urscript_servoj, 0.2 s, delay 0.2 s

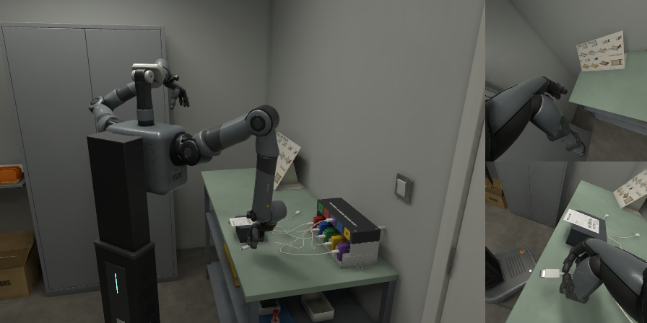R joints -10 124 -77 129 36 27 31, 166 -403 910, -29 17 -94, 81 56 -15, 0, tips 17 37 108, 24 51 109, 6 44 69, -13 41 62. L joints 77 81 -33 121 86 -97 58, 521 208 1385, 0 0 -100, -100 0 0, 96, tips 17 13 122, 29 -106 123, 6 -107 125, -18 -107 121. Torso joints 767. Base. Camera -961 -962 1668, 84 45 -30, 47 -88 1
servoj([-0.1669, 2.1704, -1.3396, 2.2552, 0.6203, 0.4768, 0.5434]) # right
rq_move(255) # right
set_thumb([0.017, 0.037, 0.108]) # right
set_index([0.024, 0.051, 0.109]) # right
set_middle([0.006, 0.044, 0.069]) # right
set_ring([-0.013, 0.041, 0.062]) # right
servoj([1.3368, 1.4074, -0.5803, 2.1193, 1.4977, -1.7006, 1.0065]) # left
rq_move(0) # left
set_thumb([0.017, 0.013, 0.122]) # left
set_index([0.029, -0.106, 0.123]) # left
set_middle([0.006, -0.107, 0.125]) # left
set_ring([-0.018, -0.107, 0.121]) # left
set_torso([0.767])
set_base([0.000, 0.000, 0.0000])

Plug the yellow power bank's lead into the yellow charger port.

servoj([-0.3421, 2.1693, -1.0701, 2.0215, 0.0863, 0.6743, 0.7846]) # right
set_thumb([0.018, 0.040, 0.106]) # right
set_index([0.024, 0.048, 0.107]) # right
servoj([1.3363, 1.4083, -0.5796, 2.1200, 1.4984, -1.7003, 1.0066]) # left
set_base([0.000, 0.000, 0.0001])
